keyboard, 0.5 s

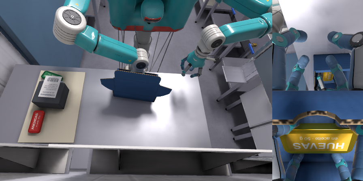R 59 731 393, -1 100 -8, 61 -6 -79, 69, tips 0 -41 123, 41 0 123, 0 42 123, -42 0 123. L 309 614 423, -7 99 -8, 63 -2 -78, 44, tips 0 28 123, 29 0 123, 0 -29 123, -28 0 123. Base. Camera 1649, 7 89 45, 100 -8 0

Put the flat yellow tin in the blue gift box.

R> z16 thumb 0 -8 0 index 11 0 0 middle 0 7 0 ring -6 0 0
